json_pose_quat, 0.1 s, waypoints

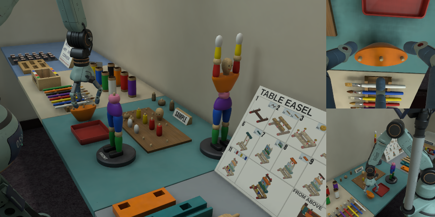R 268 297 90, 0 -1 -100, -99 13 0, 81, tips 0 -49 147, 42 24 147, -42 24 147. Base. Camera 318 -963 593, 20 90 -40, 98 -20 2
{"arm": {"position": [0.268, 0.297, 0.090], "rotation": [0.006, 0.658, -0.753, 0.003], "gripper": 0.081, "thumb": [0.000, -0.049, 0.147], "index": [0.042, 0.024, 0.147], "middle": [-0.042, 0.024, 0.147]}, "base": [0.000, 0.000, 0.000]}

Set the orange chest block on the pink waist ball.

{"arm": {"position": [0.268, 0.297, 0.088], "rotation": [0.004, 0.658, -0.753, 0.002], "index": [0.042, 0.025, 0.147], "middle": [-0.042, 0.025, 0.147]}, "base": [0.000, 0.001, 0.000]}
